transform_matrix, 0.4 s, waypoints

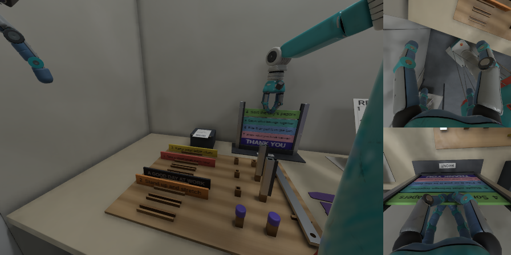R 303 -735 206, -2 -1 -100, 94 -33 -1, 6, tips 0 -9 123, 9 0 122, 0 10 123, -11 0 122. L 419 6 325, 0 0 -100, 0 -100 0, 126, tips 0 73 123, 73 0 123, 0 -73 123, -73 0 123. Base. Head -46 17. Camera 142 -67 311, 66 -68 -30, -72 -70 0
right matrix: 0.329 0.944 -0.016 0.303 0.944 -0.329 -0.014 -0.735 -0.018 -0.010 -1.000 0.206; gripper: 0.006; thumb: 0.000 -0.009 0.123; index: 0.009 0.000 0.122; middle: 0.000 0.010 0.123; ring: -0.011 0.000 0.122
left matrix: 1.000 0.000 -0.002 0.419 0.000 -1.000 0.000 0.006 -0.002 0.000 -1.000 0.325; gripper: 0.126; thumb: 0.000 0.073 0.123; index: 0.073 0.000 0.123; middle: 0.000 -0.073 0.123; ring: -0.073 0.000 0.123
base: 0.000 0.000 0.000
head: -0.800 0.302

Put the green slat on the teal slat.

right matrix: 0.329 0.944 -0.016 0.303 0.944 -0.329 -0.015 -0.735 -0.019 -0.010 -1.000 0.201; gripper: 0.000; thumb: 0.000 -0.002 0.120; index: -0.001 0.000 0.117; middle: 0.000 0.000 0.118; ring: -0.002 0.000 0.118
left matrix: 1.000 0.000 -0.001 0.419 0.000 -1.000 0.000 0.006 -0.001 0.000 -1.000 0.325
